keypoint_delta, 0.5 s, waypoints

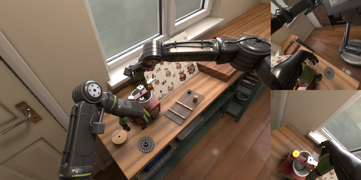R -43 441 516, 4 100 7, -62 -3 78, 71, tips 15 -12 123, 15 105 123, 6 43 77, -10 40 66, -21 39 59. L -62 456 286, 0 100 1, -98 0 -20, 39, tips 14 -20 125, 24 -73 126, 6 -74 125, -10 -40 66, -21 -39 59. Base. Camera 682, -9 69 72, 99 13 0

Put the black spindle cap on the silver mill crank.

R513500509482500508505501484t500511501i500483502m500500498r500500499l500500500 L500500500495500499504500500t500500500i500500500m500499500r500500500l500500499 B500500500
